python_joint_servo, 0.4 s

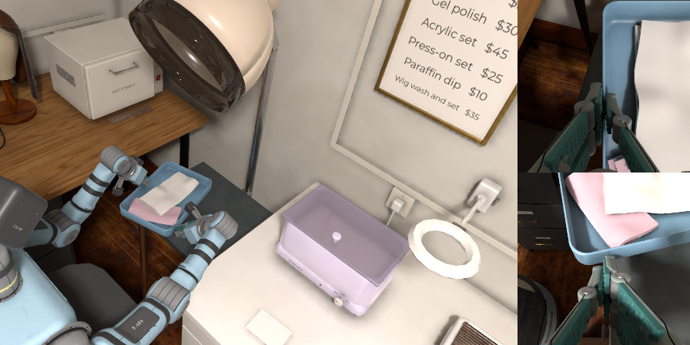R joints 56 -18 48 33 -94 108, 514 106 742, -2 69 -72, 100 3 0, 0. L joints 40 15 93 5 -100 12, 560 342 752, 53 16 -83, 28 -96 -1, 2. Torso joints 133. Camera -64 -542 1780, 62 43 -66, 66 -74 14
right.servo_j([0.985, -0.313, 0.830, 0.584, -1.632, 1.887])
right.gripper.move(0.000)
left.servo_j([0.704, 0.262, 1.620, 0.091, -1.753, 0.207])
left.gripper.move(0.002)
torso.move(0.133)

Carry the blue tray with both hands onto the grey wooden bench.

right.servo_j([1.002, -0.309, 0.856, 0.748, -1.623, 1.912])
left.servo_j([0.785, 0.317, 1.679, 0.124, -1.886, 0.234])
left.gripper.move(0.000)
